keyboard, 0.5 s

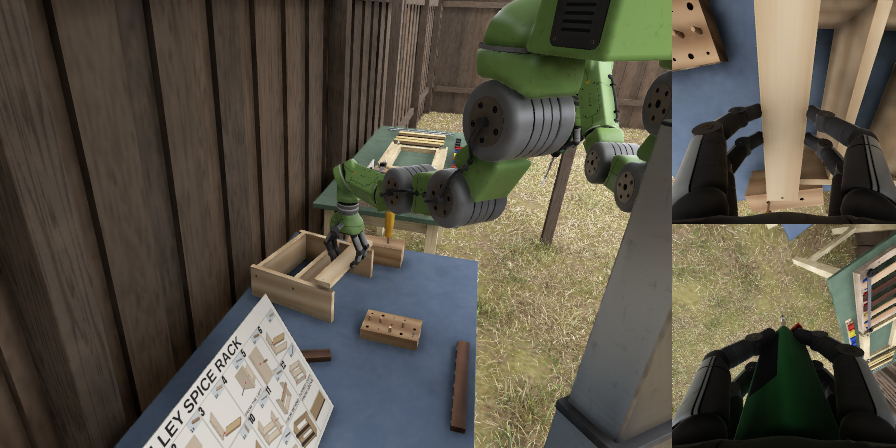R 682 358 1334, 4 93 37, -68 -24 69, 17, tips 20 -16 144, 18 18 145, -18 18 145, -18 -18 145. L 47 661 1144, 0 100 0, -88 0 47, 44, tips 18 30 146, 18 -30 146, -18 -30 146, -18 30 146. Base. Camera 790, 1 43 90, 100 -3 0

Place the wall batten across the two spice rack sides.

R> x15 L> d1 f12 w1 x15
